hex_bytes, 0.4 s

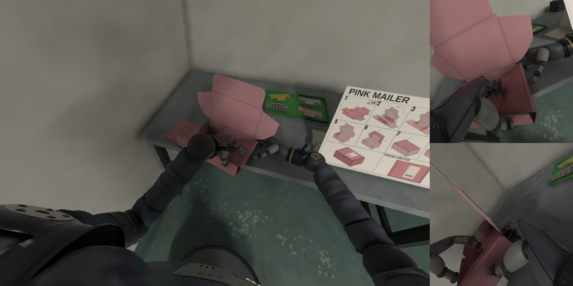R 151 525 403, -98 19 -10, -9 6 99, 83, tips 15 -1 125, 21 98 125, 4 98 125, -12 93 121, -28 95 107. L 50 517 358, 23 97 1, -27 7 -96, 62, tips 15 -6 124, 21 -84 126, 4 -83 125, -13 -80 122, -27 -81 109. Base. Head 16 51. Camera 584, 0 78 63, 100 0 0

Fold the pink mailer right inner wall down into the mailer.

7D38798E16B578B64C23A8027B67F27FC82B7F97FE7F18008018318008018367E380B8038247BD7F48105D4800800800800800800800800800800800800800800800800800800800800
